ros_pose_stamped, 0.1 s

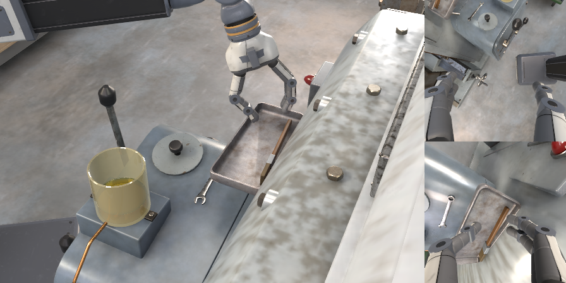R 747 -336 1081, 29 -29 -91, 95 -1 31, 43, tips 0 -33 145, 12 27 147, -12 27 146. L 519 -10 1219, 9 -29 -95, -99 11 -13, 126, tips 0 75 145, 12 -74 147, -12 -74 147. Camera 530 -1096 1693, 10 74 -66, 99 -15 -1
right_pose: {position: {x: 0.7474, y: -0.3362, z: 1.0806}, orientation: {x: 0.711, y: 0.671, z: 0.008, w: 0.209}}
right_gripper: {position: 0.0428}
right_thumb: {thumb_x: 0.0000, thumb_y: -0.0328, thumb_z: 0.1449}
right_index: {index_x: 0.0115, index_y: 0.0273, index_z: 0.1468}
right_middle: {middle_x: -0.0115, middle_y: 0.0269, middle_z: 0.1464}
left_pose: {position: {x: 0.5191, y: -0.0101, z: 1.2191}, orientation: {x: 0.651, y: -0.743, z: 0.141, w: 0.064}}
left_gripper: {position: 0.1261}
left_thumb: {thumb_x: 0.0000, thumb_y: 0.0752, thumb_z: 0.1454}
left_index: {index_x: 0.0115, index_y: -0.0741, index_z: 0.1465}
left_middle: {middle_x: -0.0115, middle_y: -0.0741, middle_z: 0.1465}

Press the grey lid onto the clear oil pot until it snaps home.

right_pose: {position: {x: 0.7024, y: -0.3322, z: 1.0827}, orientation: {x: 0.734, y: 0.658, z: 0.016, w: 0.165}}
right_gripper: {position: 0.0406}
right_thumb: {thumb_x: 0.0000, thumb_y: -0.0303, thumb_z: 0.1452}
right_index: {index_x: 0.0115, index_y: 0.0277, index_z: 0.1468}
right_middle: {middle_x: -0.0115, middle_y: 0.0278, middle_z: 0.1463}
left_pose: {position: {x: 0.5191, y: -0.0103, z: 1.2190}, orientation: {x: 0.651, y: -0.743, z: 0.142, w: 0.064}}
